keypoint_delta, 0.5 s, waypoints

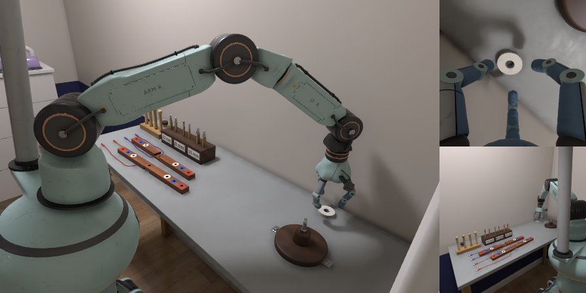R 345 518 703, 5 100 5, -91 2 42, 64, tips 0 -40 146, 35 20 147, -34 20 147. Base. Camera 575, 1 44 90, 100 -3 0

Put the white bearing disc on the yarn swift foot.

R508519503491502498499500494t500500500i500500500m500499500
